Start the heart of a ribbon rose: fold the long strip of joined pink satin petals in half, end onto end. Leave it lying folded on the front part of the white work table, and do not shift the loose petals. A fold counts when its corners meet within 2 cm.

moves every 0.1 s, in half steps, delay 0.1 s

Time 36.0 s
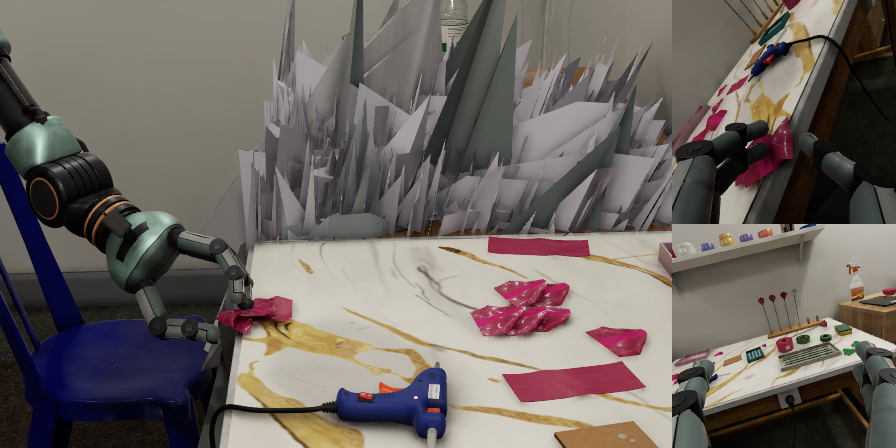C520 R405556370599507487485518403126t500425646i512574647m488574647e295536436 L471616505572538442436567463026t500522645i512478646m488478646e387534569

L500498503498500501500t500502500
Li500499501
Lt500501500
Lm500499500
Lt500499500i500501500m500501500
L498500501505500491500t500498500i500502500m500502500
L500504503512500480500t500499500i500501500m500501500
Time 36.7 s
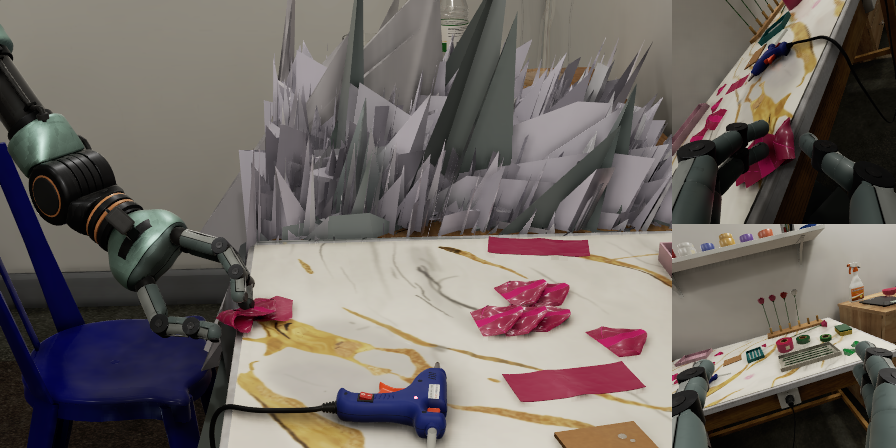C520 R405556370599507487485518403126t500425646i512574647m488574647e295536436 L471616505572538442435566462026t500522645i512478647m488479646e387534569

L503502503514500479500t500499500i500501500
L504498502509500485500t500495499i500504499m500503499
L501494502499500498500t500492497i500507498m500506498
L500492503491500515500t500491497i500507498m500507498
L501492504486500524500i500505499m500506499
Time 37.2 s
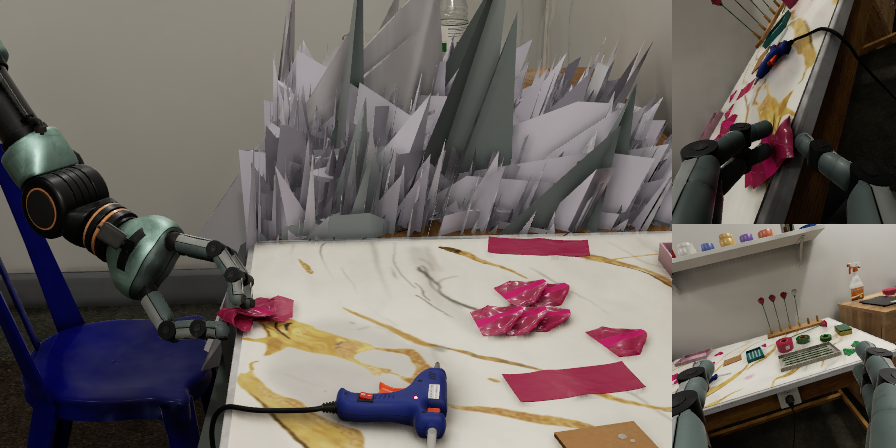C520 R405556370599507487485518403126t500425646i512574647m488574647e295536436 L472616505576533444443576467017t500517644i512483646m488483646e387535566

L501490504483500527500t500496499i500504499
L501490504482500528500m500503500
L503490503484500528500t500498500i500503500m500503500
L501492502490500519500t500498500
L500496503t500498500i500502500m500502500
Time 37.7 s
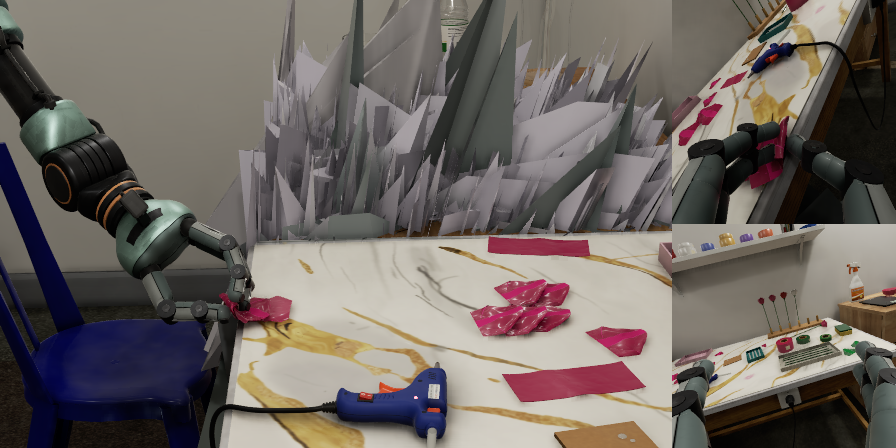C520 R405556370599507487485518403126t500425646i512574647m488574647e295536436 L472614506567542439428554458004t500510642i512489644m488489645e389532573

L498498501498500501500i500502500m500502500
Lt500500501i500501500m500501500
Lt500502502i500499501m500499501
hold
Lt500502501
Lt500501501i500499501
Lt500501501m500499501
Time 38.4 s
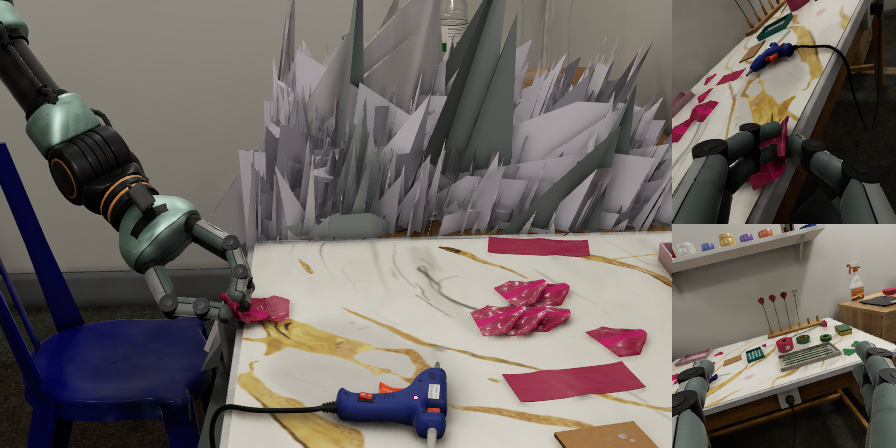C520 R405556370599507487485518403126t500425646i512574647m488574647e295536436 L472614506566543438426551457005t500512645i512489646m488490646e389531574

L501496502t500498500i500502500m500501500
L506492501500496500500t500496499i500503499m500503499
L513486503500492500500t500497499m500502499
L514484501500488503500t500499500i500501500m500501500
L515482503500484503500t500501500
L514484501500484503500i500499501m500499501
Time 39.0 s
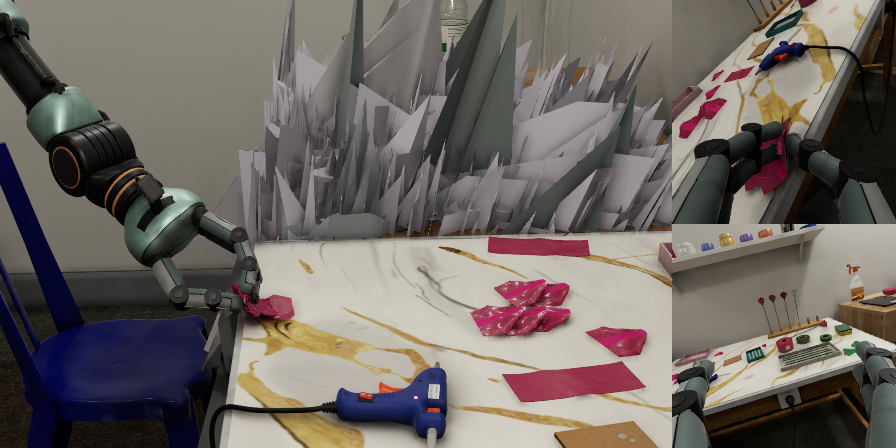C520 R405556370599507487485518403126t500425646i512574647m488574647e295536436 L475611506569544443428550452001t500509644i512491646m488491646e389531575

L514484501500484503500t500501501
L514484501500484503500
L513484503500486503500
L513484503498486501500
L514484501497486503500m500501500
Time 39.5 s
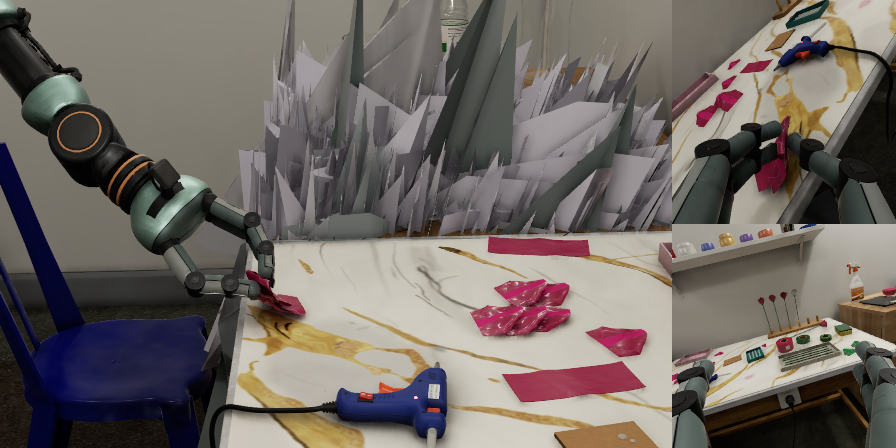C520 R405556370599507487485518403126t500425646i512574647m488574647e295536436 L479607507575546452434548442003t500511645i512490646m488490646e388531575

L517482502497484505500
L523478502498480507500
L527478504496478508500
L528476503495474509500
L532472505490470510500i500501500
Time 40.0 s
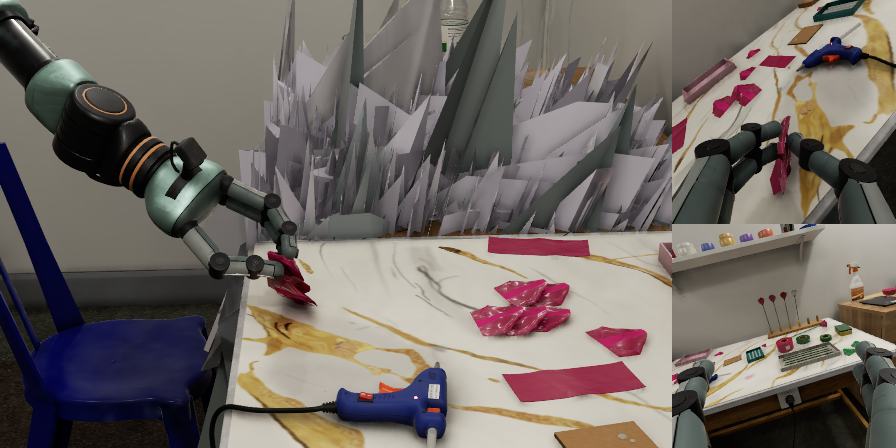C520 R405556370599507487485518403126t500425646i512574647m488574647e295536436 L486603507580549464443542430003t500511645i512490646m488491646e389532574

L535470505486468514500
L537472504483468514500
L531478503483472514500
L521486504485478510500
L514490504488482507500
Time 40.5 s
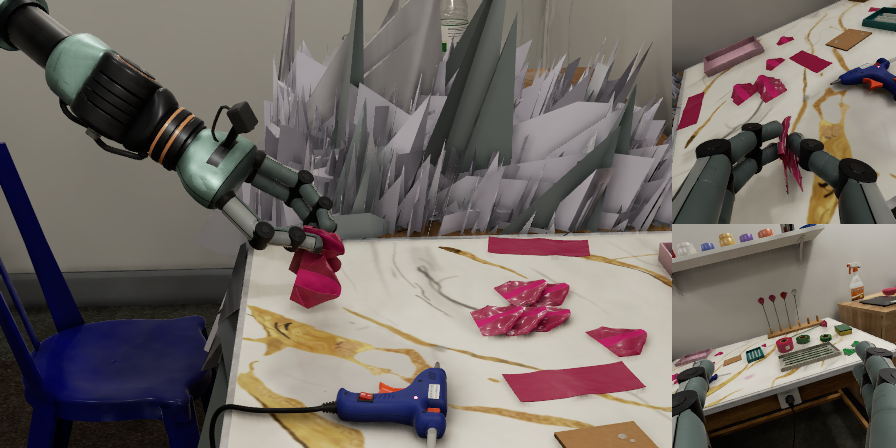C520 R405556370599507487485518403126t500425646i512574647m488574647e295536436 L495597508581555479460526412003t500511645i512491647m488491646e394533571

L511492501488484507500
L511492501485484507500
L514492501479480509500
L515494503475476510500
L513496503474474509500
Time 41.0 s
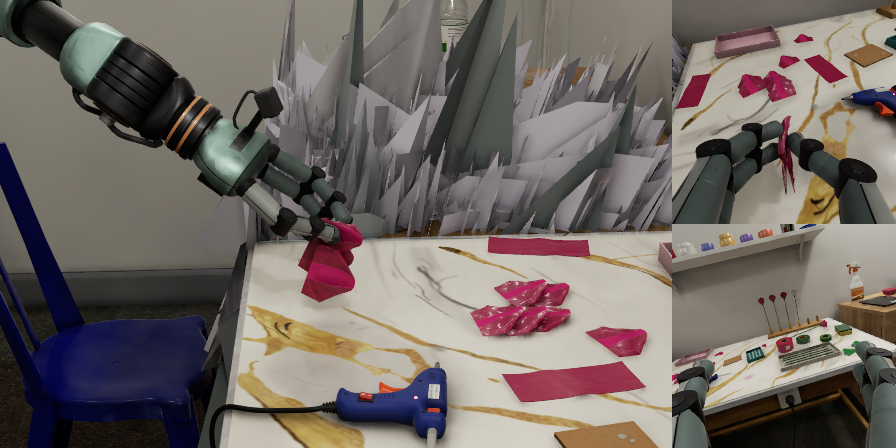C520 R405556370599507487485518403126t500425646i512574647m488574647e294536436 L498595508579559484474509404003t500511645i512491647m488491646e397533570

L505498503474474509500
L501496502472476507500
L500498500473480504500
L498500501471482503500
L498500501478486502500
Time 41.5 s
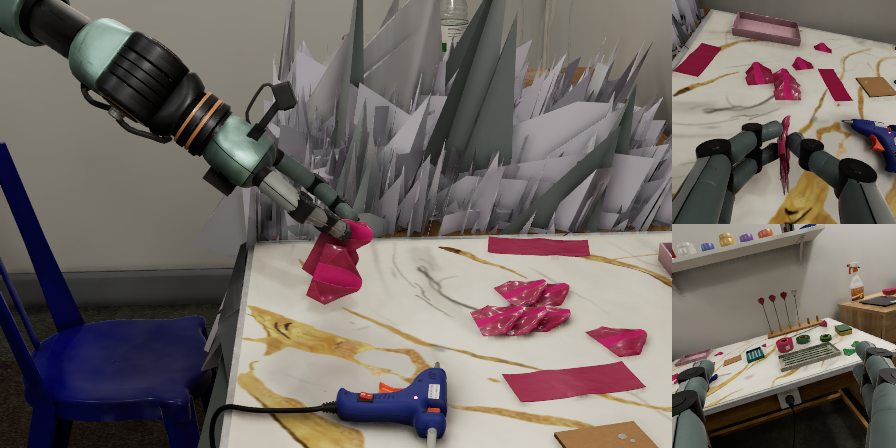C520 R405556370599507487485518403126t500425646i512574647m488574647e294536436 L500595509579560486496483402003t500511645i512491647m488491646e399533569

L498500501488494502500
hold
L498498501
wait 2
L498508501
L498520501
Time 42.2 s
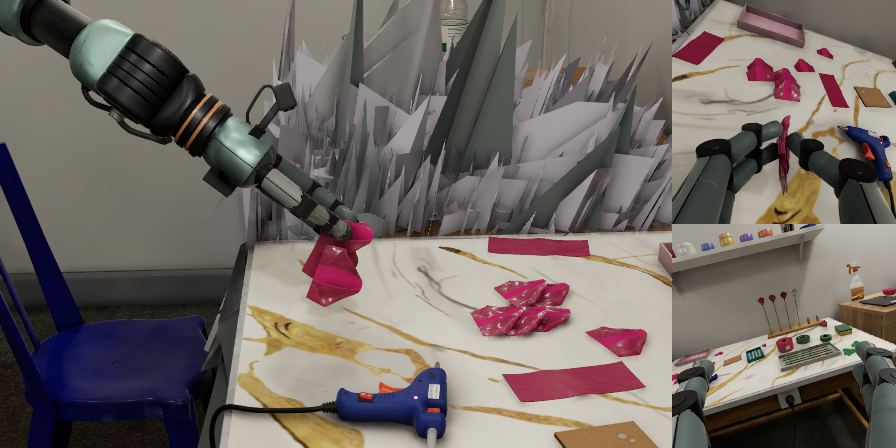C520 R405556370599507487485518403126t500425646i512574647m488574647e294536436 L500595509579560485500475403003t500511645i512491647m488491646e399533569

L498524504
L498524504502500499500
L496524508507498499500
L498518510513500500500
L499512511521500501500
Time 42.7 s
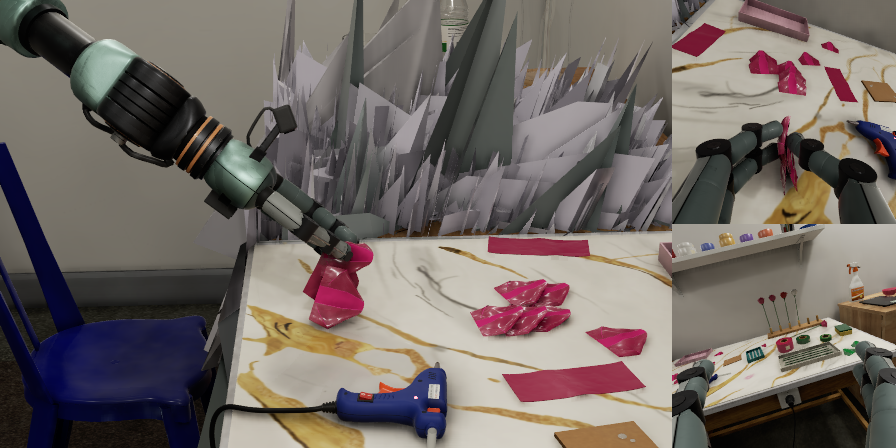C520 R405556370599507487485518403126t500425646i512574647m488574647e294536436 L500602510579560486501477403003t500511645i512491647m488491646e399534566

L499510508530500502500
L499506506536500499500
L498504504538500500500
L497502503537500501500
L498502501537500501500
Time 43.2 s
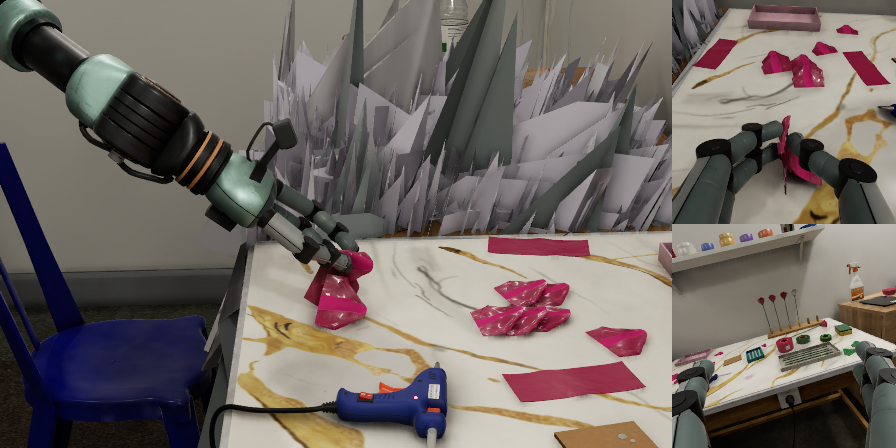C520 R405556370599507487485518403126t500425646i512574647m488574647e294536436 L500604512579562503500505400003t500511645i512491647m488491646e399537558

L498502501538498500500
L500500500538498500500
L497502497534500501500
L498502494527500501500
L497502497516500500500
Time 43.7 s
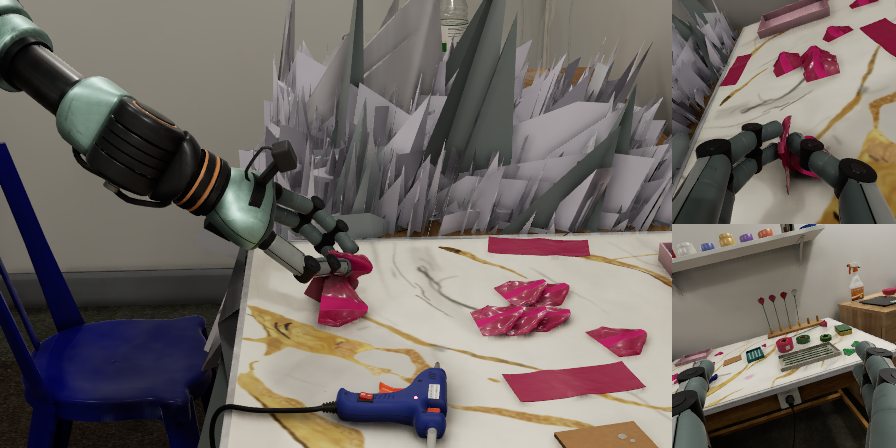C520 R405556370599507487485518403126t500425646i512574647m488574647e294536436 L500605512579557523500537407003t500511645i512491647m488491646e400538547

L500498500
hold
L500498503
hold
hold
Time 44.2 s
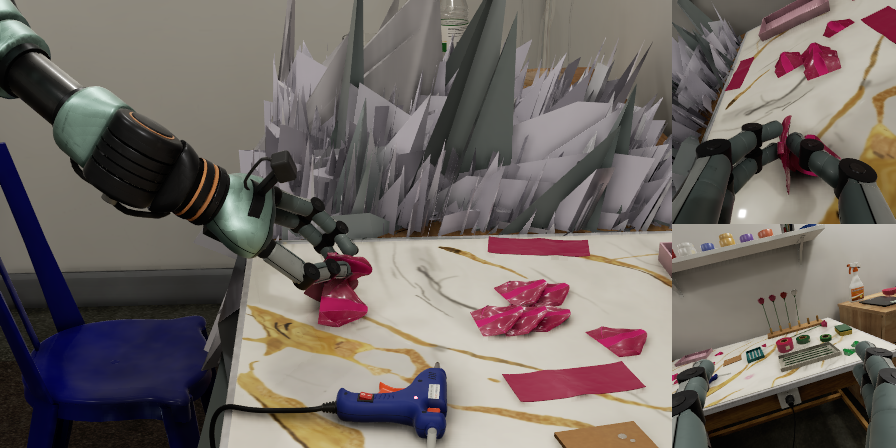C520 R405556371599507487485518403126t500425646i512574647m488574647e294536436 L500606512579556527500544410003t500511645i512491647m488491646e400539544

hold
L501498502
hold
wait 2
L497504500510500497500
L497508497519502498500
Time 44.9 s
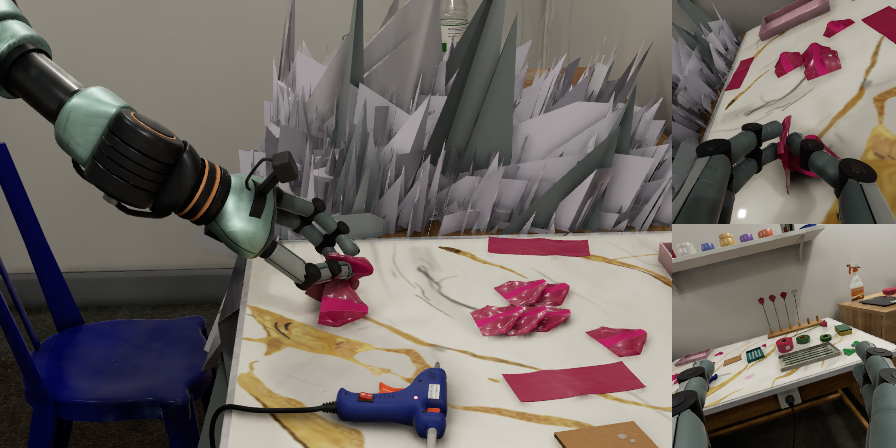C520 R405556370599507487485518403126t500425646i512574647m488574647e294536436 L500606512579556527500544410003t500511645i512491647m488491646e400539544

L498510491517502496500
L500512487507502496500
L500514487496502495500
L498514488489504496500
L498514491483504495500
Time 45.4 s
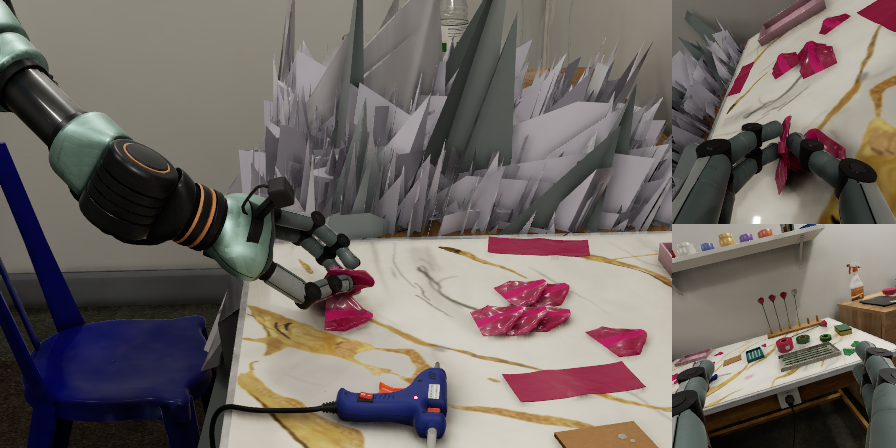C520 R405556370599507487485518403126t500425646i512574647m488574647e294536436 L500609509581550531501552414003t500511645i512491647m488491646e402538537

L498514494478502495500
L497512497475500497500i500499500m500499500
L499510498479500499500t500502500i500498500m500498500
L498506501487500500500t500503500i500497500m500497500
hold
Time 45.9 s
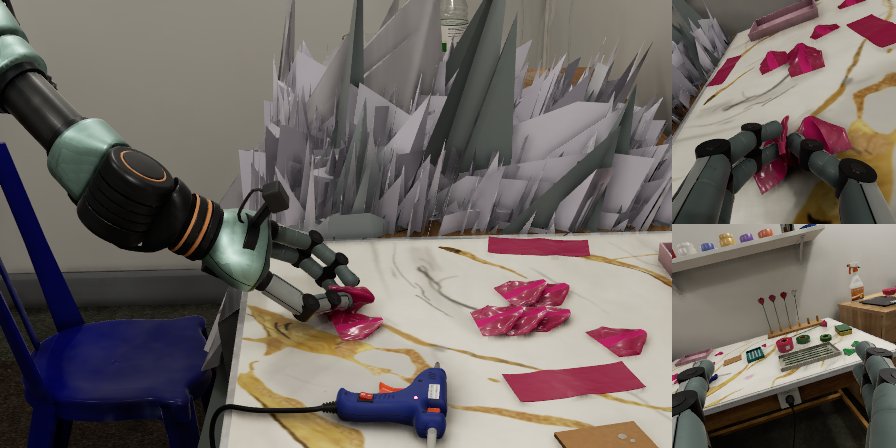C520 R405556370599507487485518403126t500425646i512574647m488574647e294536436 L500612507583552520501535406004t500511645i512490647m488490646e401539539

hold
hold
hold
L501498502496500501500t500503500i500497500m500497500
L501498502491500502500t500504500i500496500m500495500
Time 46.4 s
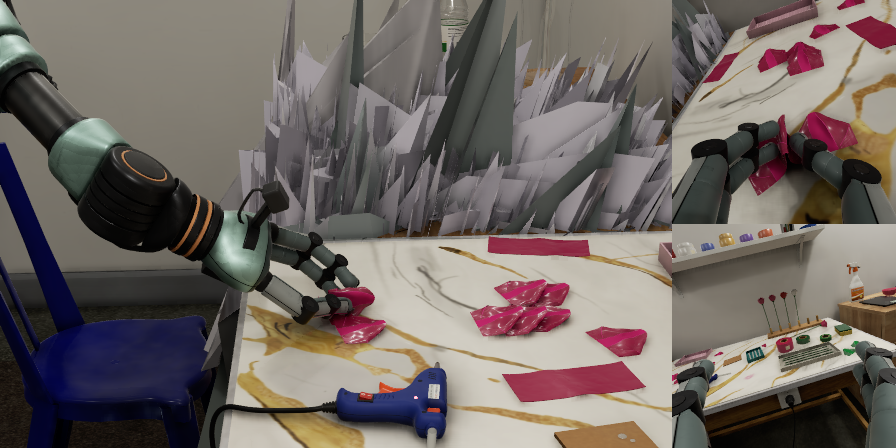C520 R405556370599507487485518403126t500425646i512574647m488574647e294536436 L500613507583553519501533405009t500514645i512488647m488488646e401539540

L498498501490498503500t500505500i500494500m500494500
L498496501491494505500i500496500m500496500
L498494501491492505500t500505500i500494500m500495500
L497492500491490505500i500496500
L494486499490488503500t500506500i500494500m500494500
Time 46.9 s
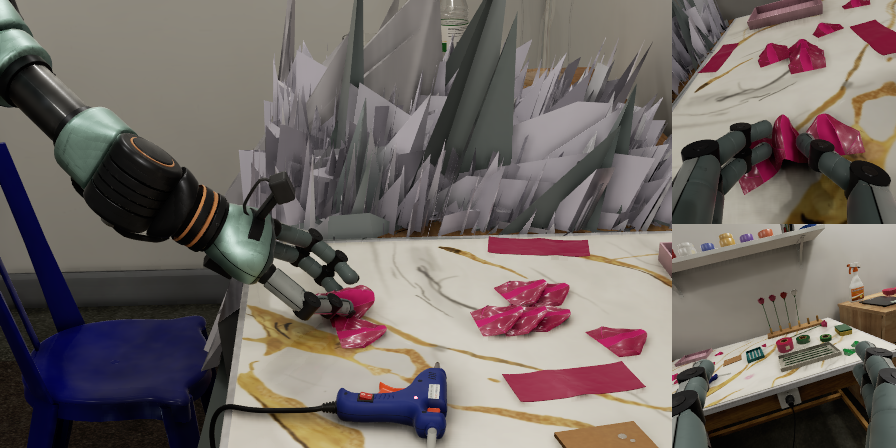C520 R405556370599507487485518403126t500425646i512574647m488574647e294536436 L500612507580558518504524403023t500521646i512480647m488481646e401538542

L490480498490486503500t500504500i500497500m500496500
L481476495489482506500t500506500i500494500m500494500
L472472492491480508500t500504500i500496500m500496500
L460470486492480506500t500506500i500494500m500494500
L450470484493480504500t500503500m500496500
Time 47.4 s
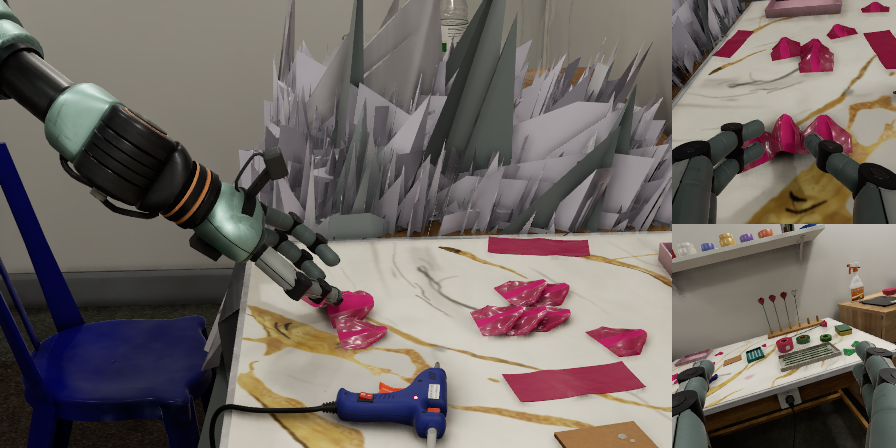C520 R405556370599507487485518403126t500425646i512574647m488574647e294536436 L495607505573564524518516403037t500528646i512473647m488473647e399539542

L445472483495482504500t500505500i500494500m500494500
L444474481498484504500i500496500m500496500
L450480484497488503500t500505500i500495500m500495500
L463486489497490503500i500497500
L479494496
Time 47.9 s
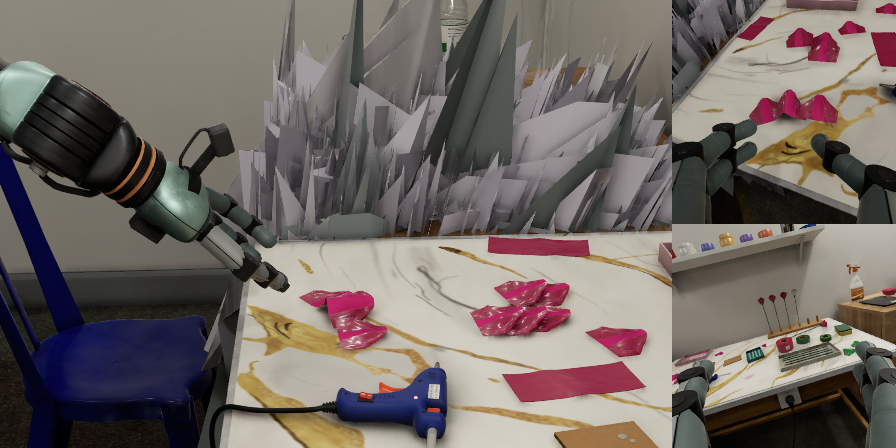C520 R405556370599507487485518403126t500425646i512574647m488574647e294536436 L481601501567567531531513406051t500535646i512466647m488466647e389539537

L493498501498498501500
hold
hold
L515500503t500501500i500499500
L532504505
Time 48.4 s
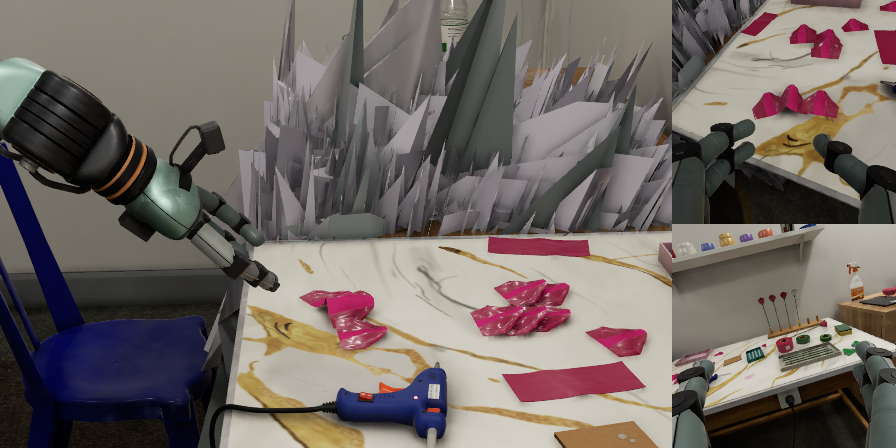C520 R405556370599507487485518403126t500425646i512574647m488574647e294536436 L480601501566568532532513406053t500536646i512465647m488465647e387539536

L549510509500498500500
L561518512
L567526513
L564532512500500500500
L550530511
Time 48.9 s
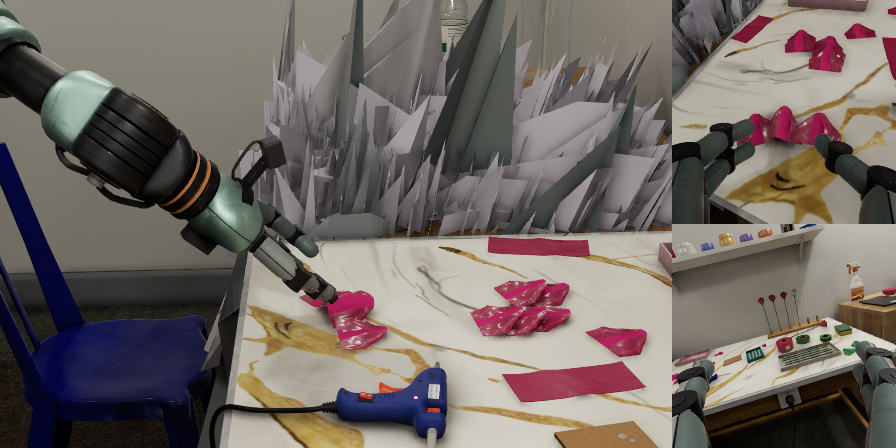C520 R405556370599507487485518403126t500425646i512574647m488574647e294536436 L495606503566568533534513407054t500537646i512465647m488465647e400538535

L538526508500500500500
L519524505
L507522502
L498520501
L497514500
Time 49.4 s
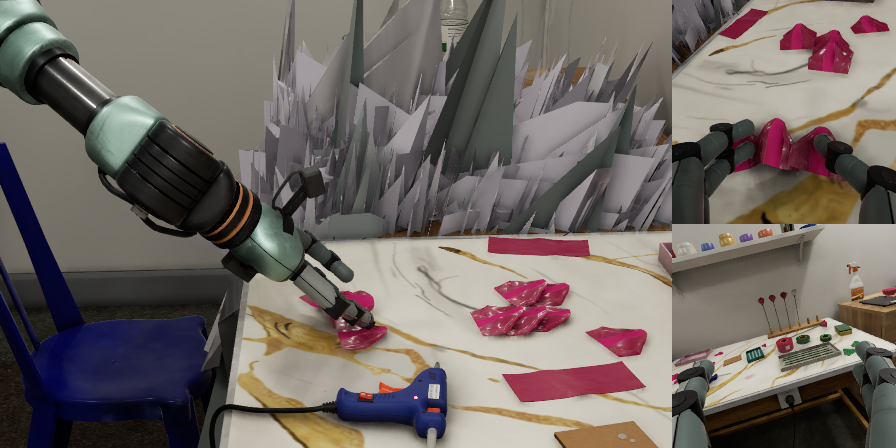C520 R405556370599507487485518403126t500425646i512574647m488574647e294536436 L502613504566568533534513407054t500537646i512465647m488465647e410536531

L498508501
hold
hold
hold
L497502503504500502500t500498500i500502500m500502500
L497502503505500503500t500494499i500505499m500505499
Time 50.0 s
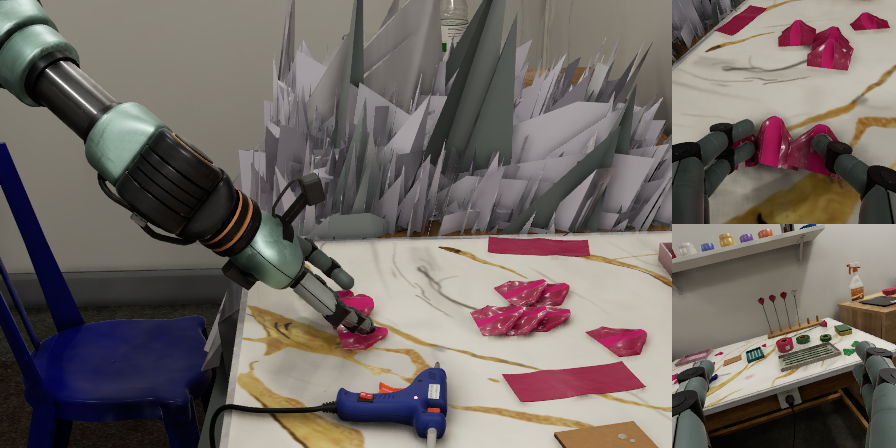C520 R405556370599507487485518403126t500425646i512574647m488574647e294536436 L502614504566567533534512407053t500536645i512465647m488465647e411536530

L497502503505500503500t500490499i500508499m500507499
L498502504505498503500t500490498i500507499m500507499
L498502504t500492498i500507499m500507499
L497500503504500502500t500493499i500506499m500507499
L498500501504500502500t500495500i500506500m500506500
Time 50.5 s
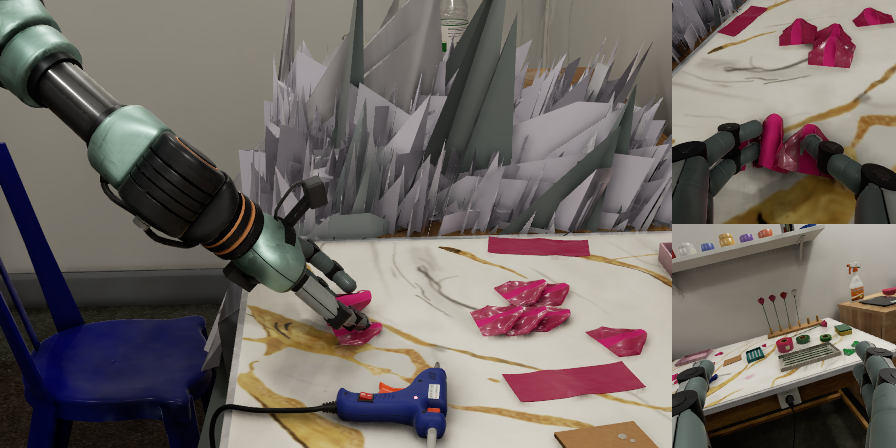C520 R405556370599507487485518403126t500425646i512574647m488574647e294536436 L502615504565567536534516407035t500525643i512473645m488473645e412536528

L500498500507500502500t500496500m500505500
L500498500507500502500t500499501
L500498500504500502500t500501501m500501500
L498500501m500500501
L497500503501500502500t500501501
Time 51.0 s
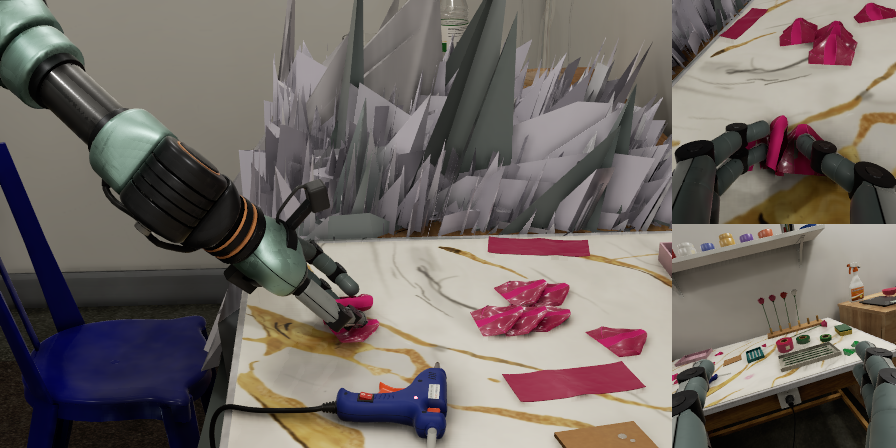C520 R405556370599507487485518403126t500425646i512574647m488574647e294536436 L502615504564567539534521408024t500520644i512479645m488479645e413535526

hold
hold
L498500501503500500500t500499501i500501501m500502500
L498500501504500502500t500496499i500504500m500504499
Lt500494498i500505499m500506498
